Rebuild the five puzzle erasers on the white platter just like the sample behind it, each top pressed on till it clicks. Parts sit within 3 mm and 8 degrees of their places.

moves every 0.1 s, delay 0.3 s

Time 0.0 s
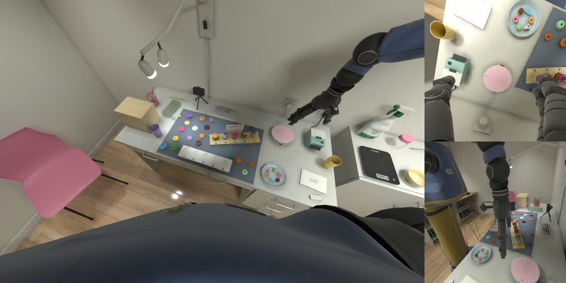C558 R628646368500600500400500506152t500408677i515590678m485590678e669491292 E503558

R499498499
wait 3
Re501505499
Re501506497
hold
R499497499e501506497
Re501508497
Re500509496
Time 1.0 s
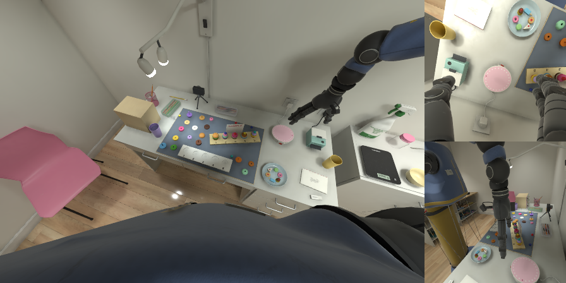C558 R628644368500600500400500506152t500408677i515590678m485590678e669490291 E503558

Re500508496
Re500509495
Re500509495
Re500510495
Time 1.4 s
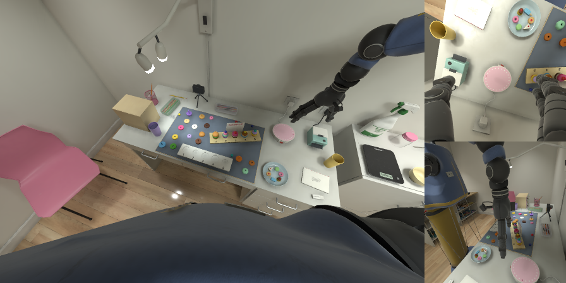C558 R628640368500600500400500506152t500408677i515590678m485590678e669487290 E503558

Re500510495
Re500512494
Re500512494
Re500512493
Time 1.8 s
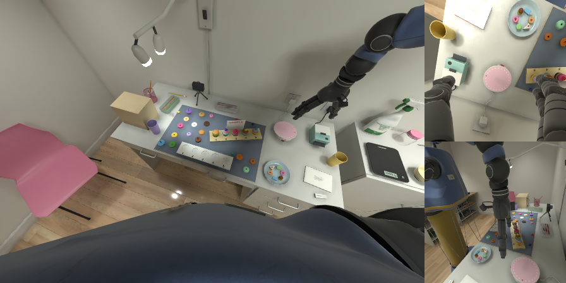C558 R628633368500600500400500506152t500408677i515590678m485590678e669484287 E503558

Re499512493
Re499513493
Re499513493
Re499513493
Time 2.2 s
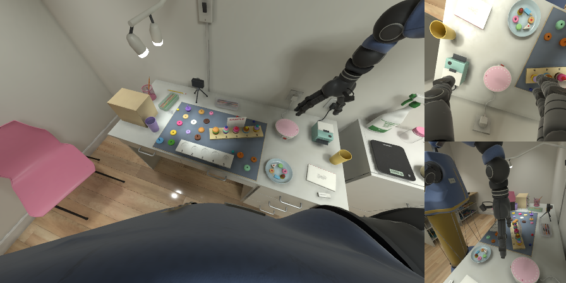C558 R628626368500600500400500506152t500408677i515590678m485590678e668481284 E503558

Re499514494
Re498513494
Re498514494
Re498514493
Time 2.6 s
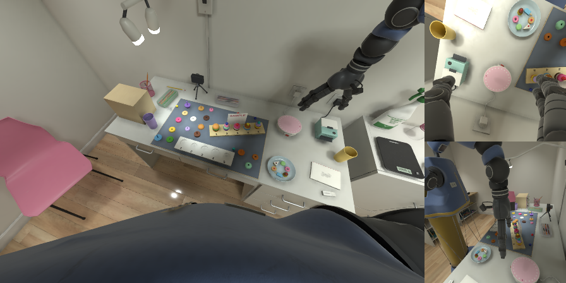C558 R628617368500600500400500506152t500408677i515590678m485590678e668477280 E503558

Re498514494
Re498513494
Re497513495
Re497514495
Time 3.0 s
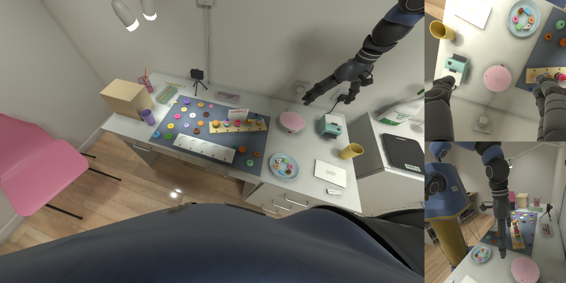C558 R628608368500600500400500506152t500408677i515590678m485590678e667473277 E503558

Re497514494
Re497515494
Re497515494
Re497515495
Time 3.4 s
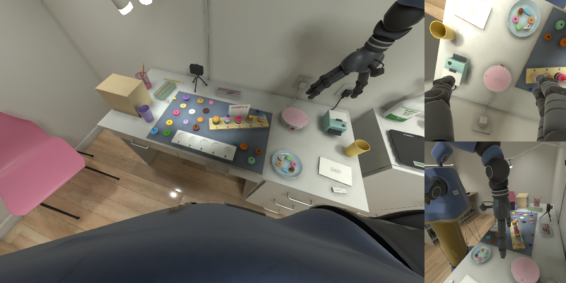C558 R628599368500600500400500506152t500408677i515590678m485590678e665469274 E503558

Re497514495
Re496514495
R499499498e496514495
Re496514496
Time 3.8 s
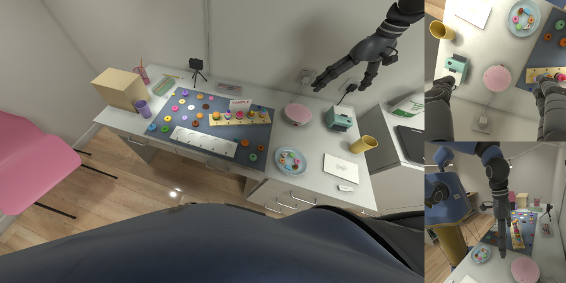C558 R628590368500600500400500506152t500408677i515590678m485590678e664465270 E503558

Re496514496
Re495514496
Re495514496
Re495514497
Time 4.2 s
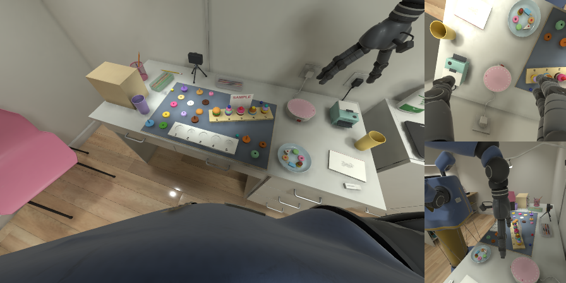C558 R628581368500600500400500506152t500408677i515590678m485590678e662461267 E503558

Re495514497
R499499499e495514497
Re495514497
Re495514497
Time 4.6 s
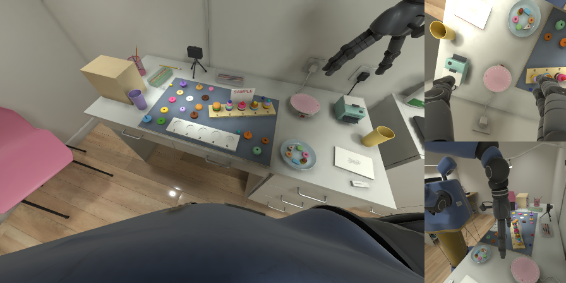C558 R628572368500600500400500506152t500408677i515590678m485590678e660457265 E503558

Re494514497
Re494512498
Re495510499
Re497509500
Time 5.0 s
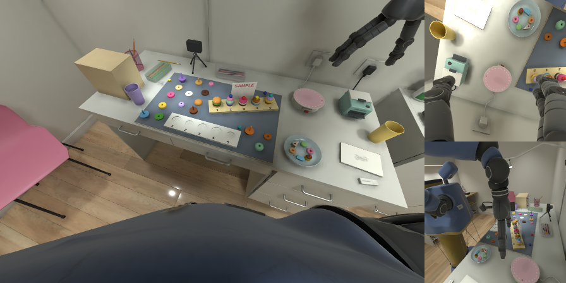C558 R628563368500600500400500506152t500408677i515590678m485590678e657453263 E503558

R499500499e497509500
Re497509500
Re498508500
Re498507500
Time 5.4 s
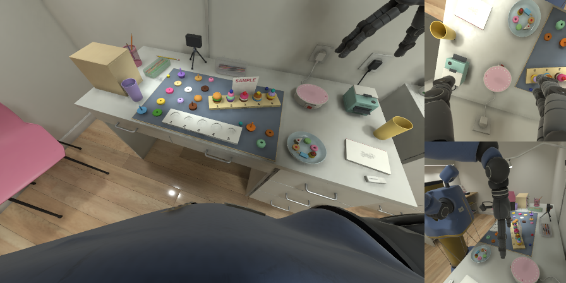C558 R628557369500600500400500506152t500408677i515590678m485590678e655451261 E503558

hold
Re499506501
hold
hold
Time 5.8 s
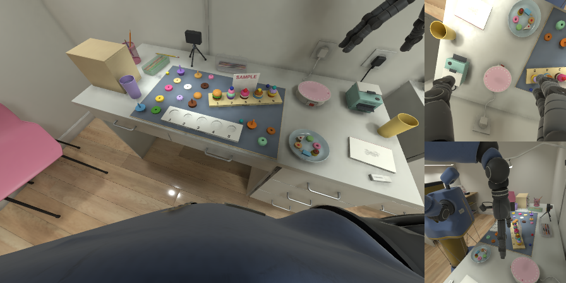C558 R628553368500600500400500506152t500408677i515590678m485590678e653449260 E503558

Re500503501
hold
hold
hold
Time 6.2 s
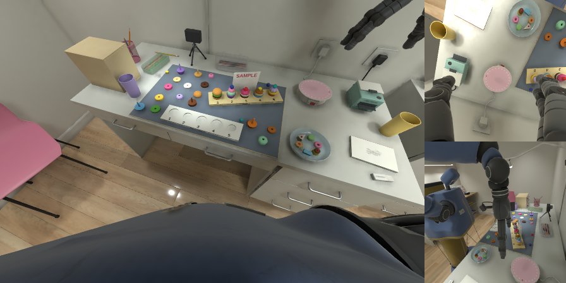C558 R628551368500600500400500506152t500408677i515590678m485590678e652449260 E503558

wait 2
R500499498
R502499498 B499501502
R504499497500501500500 B499502504
R506499496 B499503505
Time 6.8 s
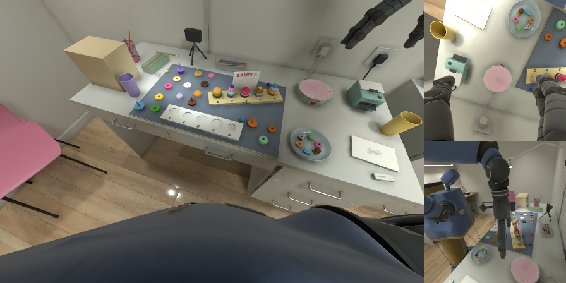C558 R628551368500600500400500506152t500408677i515590678m485590678e652448260 E503558

R509499495500501499500 B498503506
R512499494500502499500 B497504507
R513498492500502500500 B497505508
R515498492500502500500 B497506510
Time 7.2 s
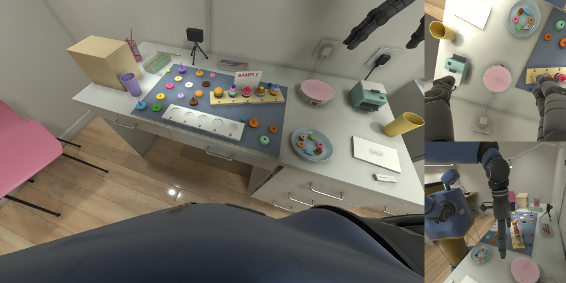C558 R630551368500600500400500506152t500408677i515590678m485590678e653449259 E503558

R517498492500502500500 B496506512
R519499491500503500500 B496507513
R521498489500503500500 B495508514
R522498488500503499500 B495508515
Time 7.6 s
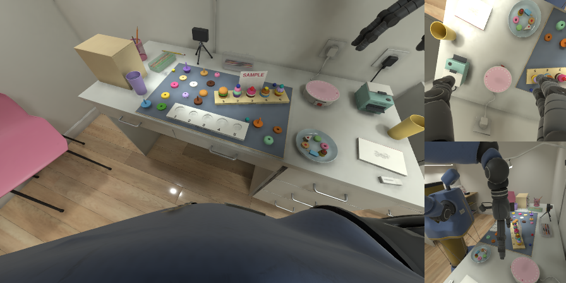C558 R636551365500600500400500509152t500408677i515590678m485590678e655450256 E503558

R524498486500503499500 B495509516
R526499485500504499500 B494510517
R527499485500504499500 B494510518
R528498483500504499500 B494510519
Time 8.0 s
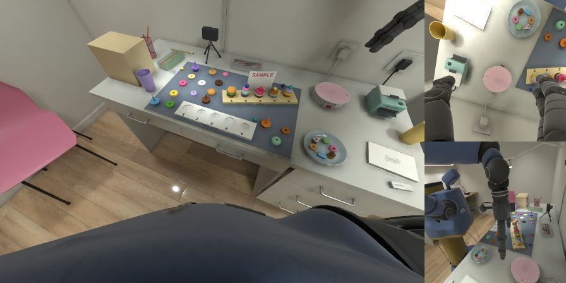C558 R646551361500600500401500513152t500408677i515590678m485590678e658452250 E503558

R530499483500504500500 B493511520
R530499482500504500500 B493512521
R531498479500504499500 B493512522
R531498479499505499500 B492512523
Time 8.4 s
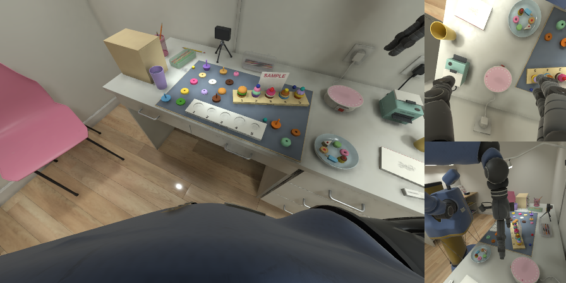C558 R658551355500600500402500519152t500408677i515590678m485590678e662455244 E503558

R533499478499505499500 B492513523
R533499476500505499500 B492513523
R533498475500505499500 B492513524
R534498474499505499500 B491513525
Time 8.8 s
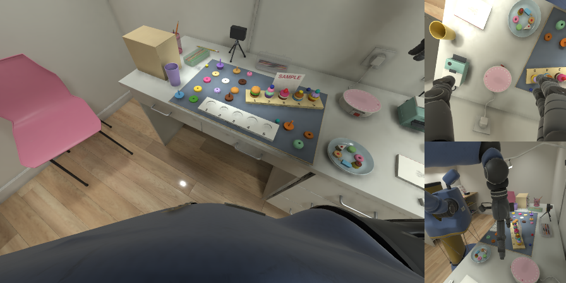C558 R671551347500600500403500525152t500408677i515590678m485590678e665458236 E503558

R534499474499505499500 B491514525
R533499472500505500500e502504484 B492514526
R533498471500505500500e500501483 B492514526
R532498471499505499500e499500485 B491514525
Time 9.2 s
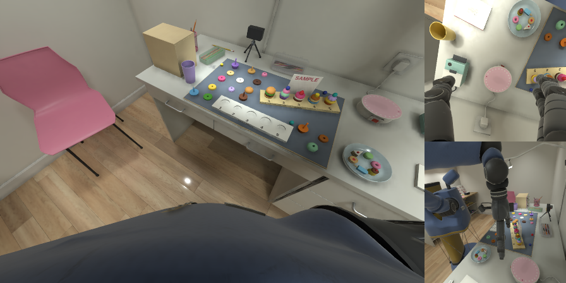C558 R686551337500600500405500532152t500408677i515590678m485590678e668461227 E503558

R532498470499505499500e499501486 B491514525
R531498469500506499500e499502486 B491514526
R531498469500506499500e499501487 B492514526
R530499469499505499500e499501488 B492514525
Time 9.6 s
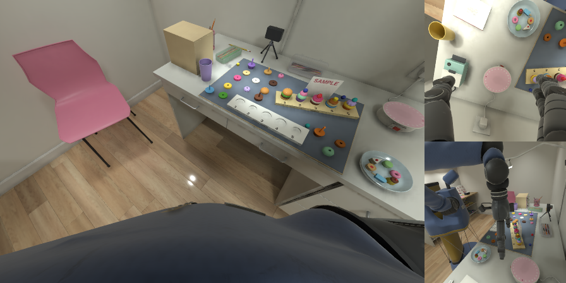C558 R701551325499600500408499539152t500408677i515590678m485590678e668462219 E503558

R529498469499505499500e500501489 B492514525
R528499469500505499500e500502489 B491513524
R527498469500505499500 B492513524
R526499468500505500500 B492513524
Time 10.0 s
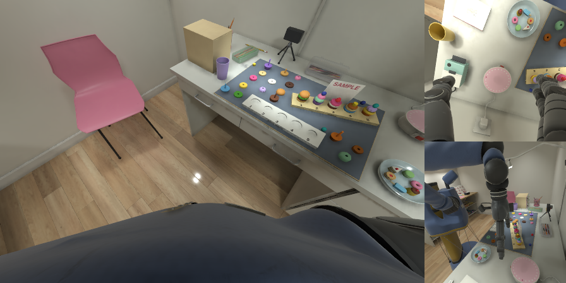C558 R714551312500600500411500546152t500408677i515590678m485590678e667462212 E503558

R524498470499505500500 B492513523
R523498470499504499500 B492512522
R522498470500504499500 B493512521
R521499470500504499500e499502493 B493512521
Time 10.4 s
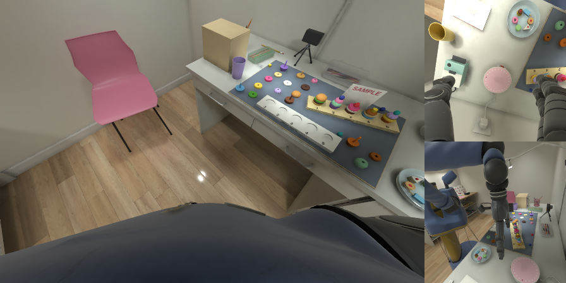C558 R726551299499600501415499553152t500408677i515590678m485590678e666463206 E503558

R519499472499504499500e499500496 B493511520
R517498473499504499500e500501497 B494510519
R517498474500504500500 B494510518
R516499475500503500500 B494509517
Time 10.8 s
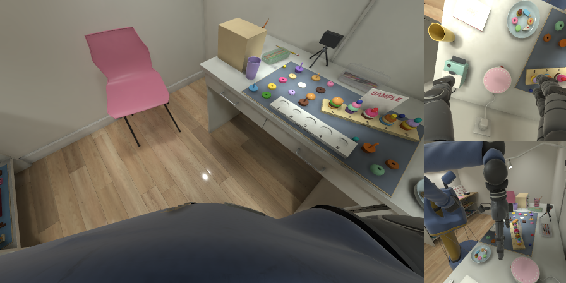C558 R736551287500600501418499558152t500408677i515590678m485590678e665463202 E503558

R514498476500503499500 B495509516
R512498478500503499500 B495508515
R511498480499503500500 B495507513
R510499481499503500500 B496507512
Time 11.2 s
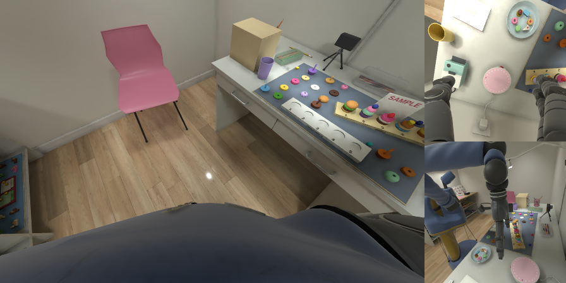C558 R744551276500600500422499562152t500408677i515590678m485590678e664463199 E503558

R509500484 B497506511
R507498486500502499500 B497505510
R506498487 B497505508
R504498489500501500500 B498504507
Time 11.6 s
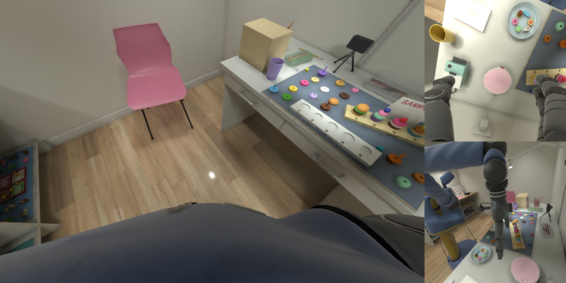C558 R749551267500600500424500566152t500408677i515590678m485590678e664463197 E503558

R503498491500501500500 B498503506
R503499494 B498502504
R501499496500501500500 B499502503
R500498497
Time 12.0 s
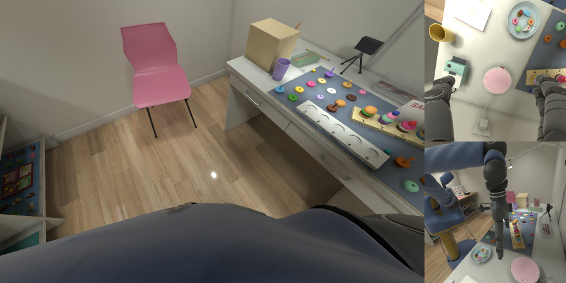C558 R753551262500600500426500567152t500408677i515590678m485590678e663464195 E503558

R499498499
hold
hold
E496497
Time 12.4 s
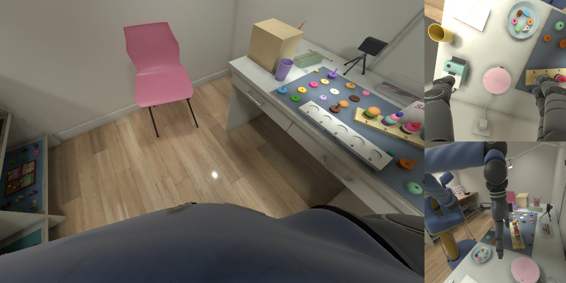C558 R754551260500600500427500568152t500408677i515590678m485590678e663464195 E503558

E477484
E446463
E412440
E388424
E381419
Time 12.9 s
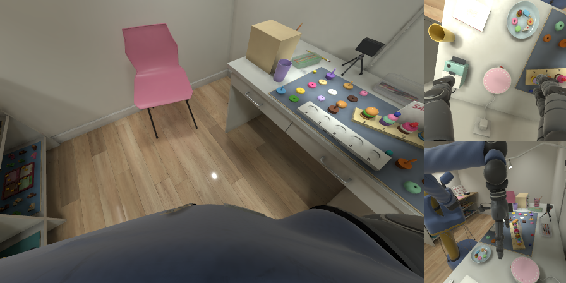C557 R753551265500600500425500566152t500408677i515590678m485590678e664464198 E502557

E394427
E423447
hold
hold
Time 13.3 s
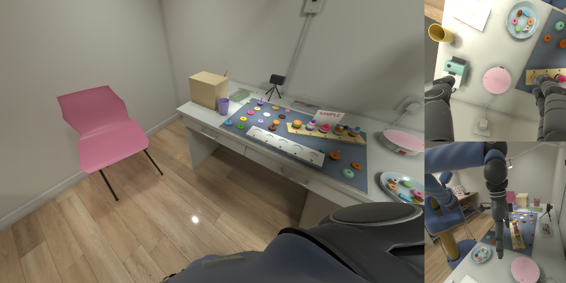C541 R717558359500600500405500531152t500408677i515590678m485590678e663471262 E478542

hold
hold
hold
hold
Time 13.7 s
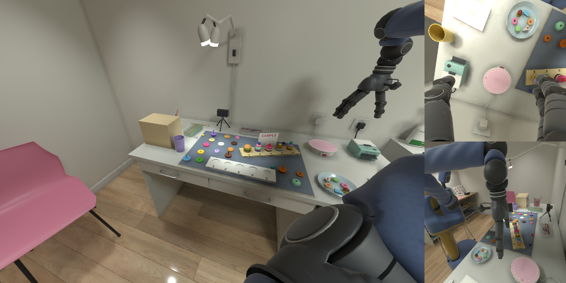C531 R675562410500600500400500505152t500408677i515590678m485590678e647475302 E463531

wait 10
R494499501t500508500i500492500m500492500e495497506
R487501503t500512500i500488500m500488500e489490507
R477502507t500511500i500489500m500489500e483485509
R468504511t500509499i500490499m500490499e480483511
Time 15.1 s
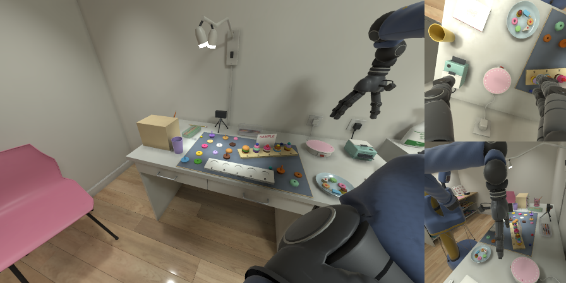C531 R674562411500600500400500505152t500408677i515590678m485590678e647475303 E463531

R459506515500499500500t500507499i500489499m500489499e482487514
R453507517t500506500i500489500m500489500e490497516
R449508519501499501500t500506500i500488500m500488500e496505518
R449508520501499501500t500507500i500488500m500488500
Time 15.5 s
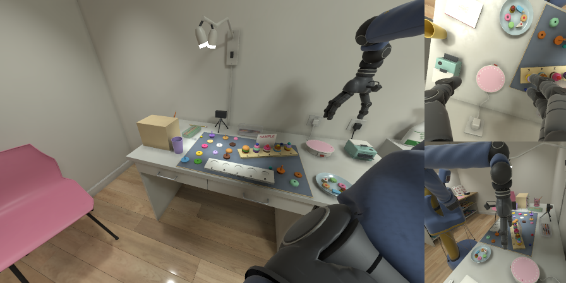C531 R663564415500600499400500505130t500422677i515575678m485575678e640468305 E463531

R449507519t500508500i500488500m500488500
R449507519501499501500t500508500i500488500m500488500
R449507518t500509500i500488500m500488500
R450507518500498500500t500509500i500488495m500488495
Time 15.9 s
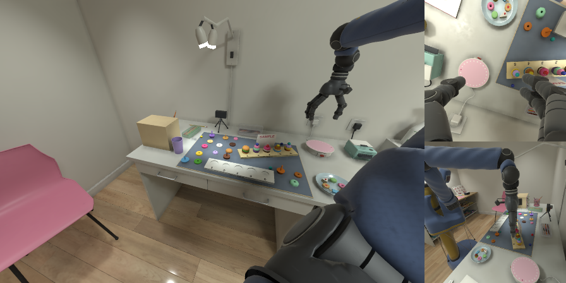C531 R642568424500600500400500503107t500431677i515560678m485560678e636467311 E463531

R450507519t500509500i500488490m500488490
R449508519501499501500t500509500i500487483m500487483
R449508519501499501500t500509500i500495492m500495492
R450507518t500511494i500496493m500496493
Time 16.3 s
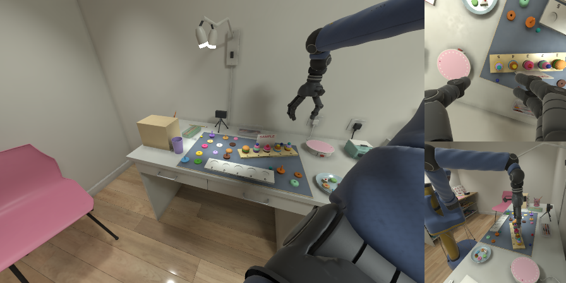C531 R620572432501600499400501501082t500441677i515545676m485545676e632469320 E463531

R449506519501499501500t500512489i500498496m500498496
R449507519501498501500t500512485e478505529
R450507519t500511490i500498498m500498498
R450507519500499501500t500514498i500492497m500492497
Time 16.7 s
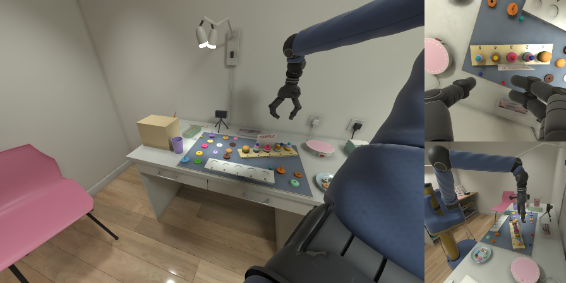C531 R599576441501600500400501500060t500453674i515536663m485536663e626471332 E463531

R450506519t500499501i500501500m500501500
R450507519501499501500t500499497i500501500m500501500
R450507519501498501500t500494497i500504501m500504501
R450507519t500499496e471511530
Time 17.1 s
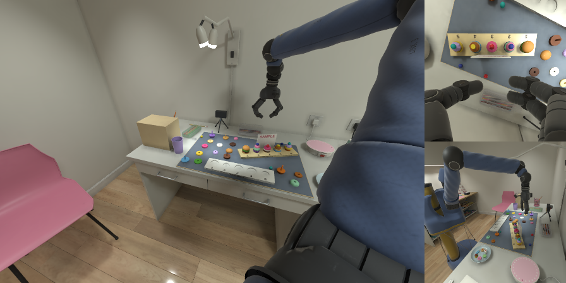C531 R578580450501600499400501498039t500469663i515530659m485530659e614471344 E463531

R450507519501499501500e470512529
R450507519501499501500
R450507519
R449507520501499501500
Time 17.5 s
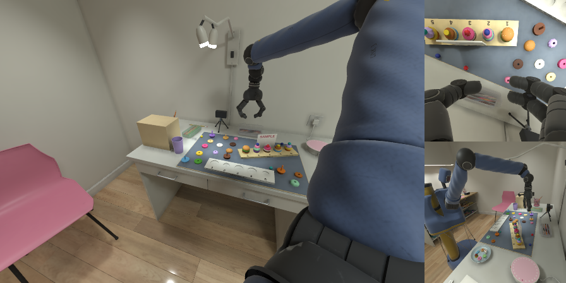C531 R556584458501600499400501496047t500464660i515533660m485533660e601473355 E463531

R450508519
R451511519501499500500
R452513519
R451515519501499501500e462523526
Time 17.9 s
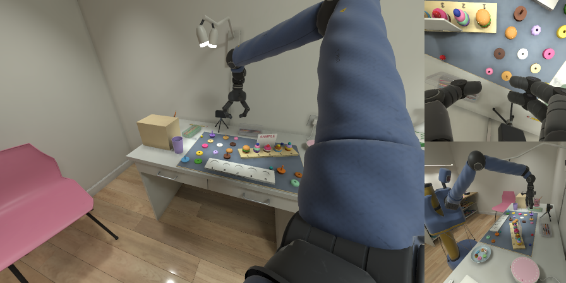C531 R535588467500600499400500495046t500465659i515534660m485534660e585475365 E463531

R454520518e468530527
R459525516501499501500e469530525
R469527512
R479524507
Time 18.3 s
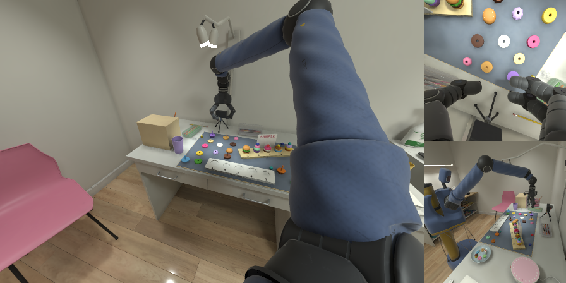C531 R514595475501600499400501494046t500465659i515534660m485534660e567480375 E463531

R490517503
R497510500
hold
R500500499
